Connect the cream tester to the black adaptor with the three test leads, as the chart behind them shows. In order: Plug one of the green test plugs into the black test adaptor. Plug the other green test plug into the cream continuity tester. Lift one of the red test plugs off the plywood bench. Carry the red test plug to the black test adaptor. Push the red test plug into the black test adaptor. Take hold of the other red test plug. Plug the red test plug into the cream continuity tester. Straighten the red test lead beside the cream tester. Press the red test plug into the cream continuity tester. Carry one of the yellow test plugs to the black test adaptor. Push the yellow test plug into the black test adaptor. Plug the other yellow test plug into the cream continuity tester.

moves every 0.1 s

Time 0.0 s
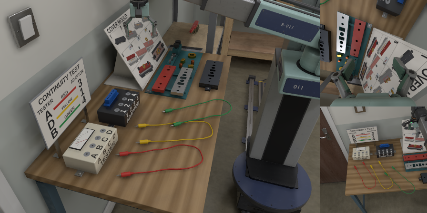C537 R473607508500600500400500492096e497556504

hold
R500500499
R499500498 B498500500
R499500496 B497500500
R498500495 B495500500
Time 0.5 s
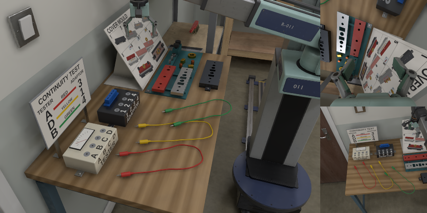C537 R473607508500600500400500492096e497556504

R498500493 B493500500
R497500492 B492500500
R497500490 B491500500
R496500488 B489499500
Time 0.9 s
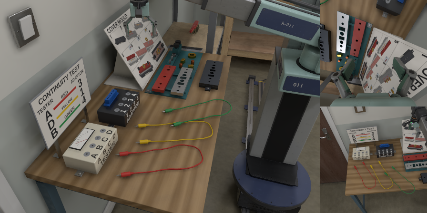C537 R473607508500600500400500492096e498556505

R496500487 B488499500
R495500486 B487500500
R496500483 B486500500
R495500483 B485500500
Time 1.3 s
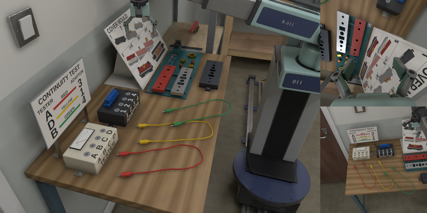C537 R474607508500600500400500492096e498556506

R494500483 B485500500
R494500481 B485500500
R494500481 B484500500
R494500481 B484499501
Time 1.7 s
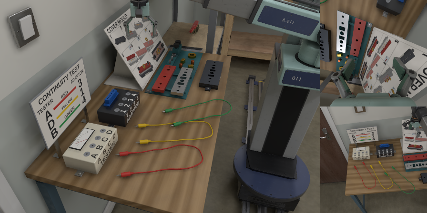C537 R474607509500600500400500492096e498556507

R494500482 B484499501
R494501481 B484500500
R495500481 B484500500
R495500482 B484500500
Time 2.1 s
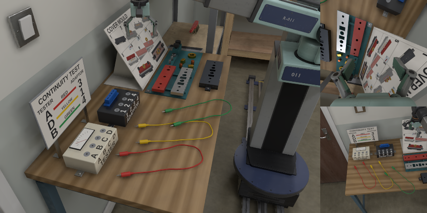C537 R474607509500600500400500491096e498556508

R494500482 B485500500
R495500483 B486499500
R495500485 B487500500
R495500486 B488500500
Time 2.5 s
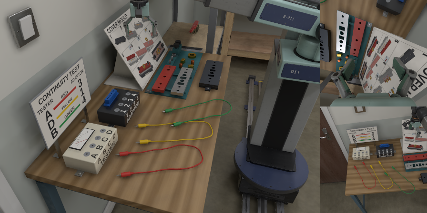C537 R474607509500600500400500492096e498556509

R497499487 B490499500
R495501489 B491500500
R498500490 B492500500
R499499492 B493500500
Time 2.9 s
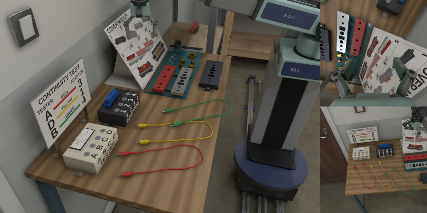C537 R474607508500600500400500492096e498556509

R497501494 B495500500
R499500495 B497500500
R499500497
hold
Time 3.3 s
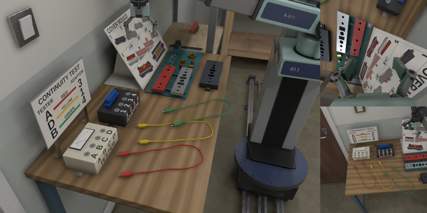C537 R474607508500600500400500491096e498556509

hold
hold
R500500500
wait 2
R504502495500500500460
R509505489500499500460
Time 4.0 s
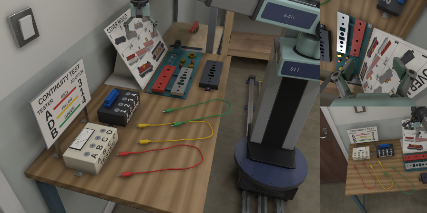C537 R474607507500600500400500491092e498556509

R518510477500496501460
R526514467499492503460
R534518457499483506474
R537521452498474509500
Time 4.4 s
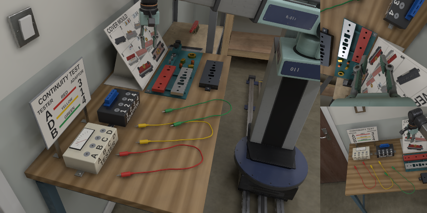C537 R484612495496600499402495478034e508560500

R537523452499466512500
R535523453500462513500
R533523455501459515500
R530523457503458516500
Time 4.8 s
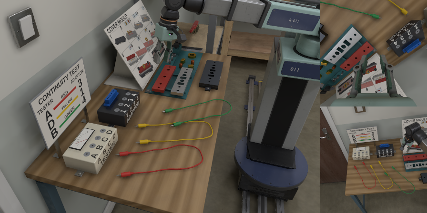C537 R496621479481598493424481437034e528569489

R528523460505457518500
R525523462507456519500
R523523465509455520500
R520523468512455521500
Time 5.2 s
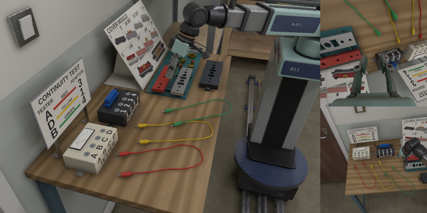C537 R505629466464592487473476407034e547579482

R516523472514456522500
R512522475515458523500
R508522480515464520500
R505522484513471517500
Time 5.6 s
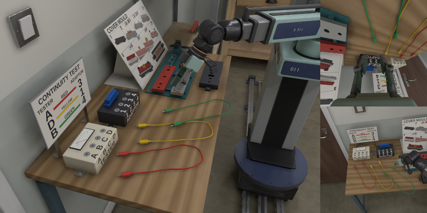C537 R509637458448584481524493403034e561590478

R502520489509482511500
R500517493504491505500
R499510497
hold
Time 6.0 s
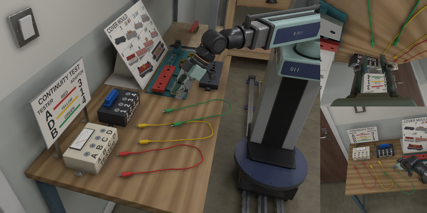C537 R509642455445581479536500407034e564596477

R500501500
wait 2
R497507499
R495516499
R491527498500501500500
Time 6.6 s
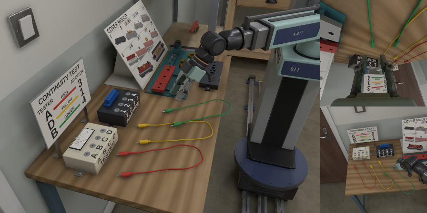C537 R508644455445581479536500407034e563598476

R489533498
R488533498
R490529498
R493521498
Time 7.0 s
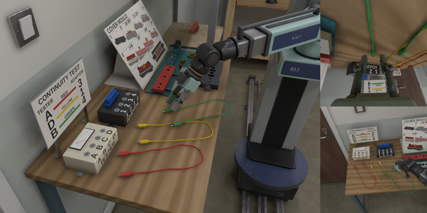C537 R505656454445581479535500406034e559607475

R495513498
hold
R499502500
hold
R500500500500500500466
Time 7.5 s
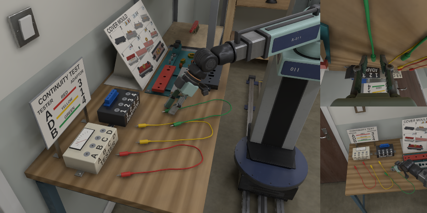C537 R503659454445581479535500406034e558610475

hold
hold
hold
hold
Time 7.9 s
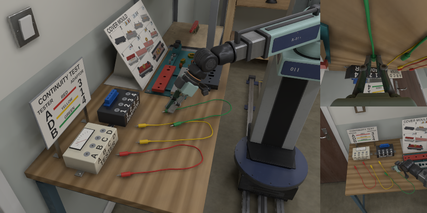C537 R503659454445581479535500406013e558610475

hold
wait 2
R501494501
R502486501501499501500
R503473502505495502500
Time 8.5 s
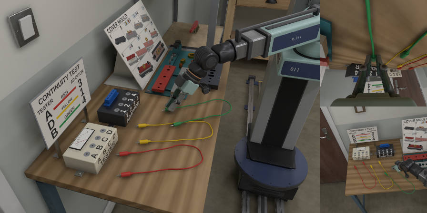C537 R504656454445581480536501407013e558608475

R502463503511489505500
R498460504521480508500
R494463504530471511500
R489469504536466512500
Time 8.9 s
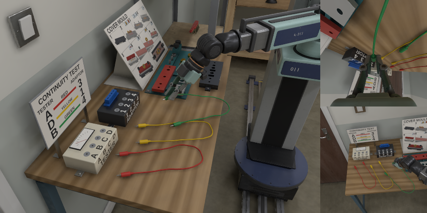C537 R503643455441579486557528423013e560598474

R485473505538465512500
R481476506540465511500
R479478506541465510500
R476481506541466508500
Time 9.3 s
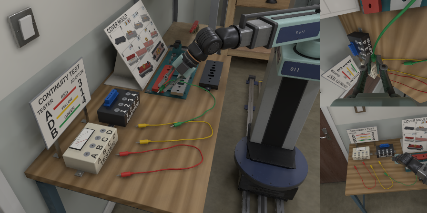C537 R496634457434575496573563474013e557593470

R474483506542467506500
R472485506543467505500
R471487506544468503500
R470490507544469502500
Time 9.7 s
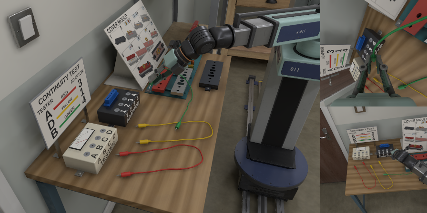C537 R487629459429570507567564538013e551591466

R469492507545469501500
R470495507545470499500
R470498507546471498500
R468502507545473497500
